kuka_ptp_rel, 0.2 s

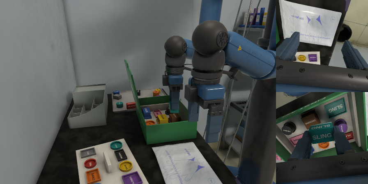R joints -43 1 104 0 -104 55, 343 30 108, 1 0 -100, 20 98 0, 49. L joints 17 -8 123 0 -113 -17, 361 301 160, 2 1 -100, 0 100 1, 94. Torso joints 744. Base. Camera 581 717 432, -13 -93 -35, -99 16 -5

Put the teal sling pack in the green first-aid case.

R: PTP_REL {A1 -4.25, A2 2.20, A3 -6.52, A4 0.35, A5 4.26, A6 -1.63}
R: GRIP(47.1)
L: PTP_REL {A1 -0.06, A2 0.01, A3 0.00, A4 -0.02, A5 -0.01, A6 0.05}
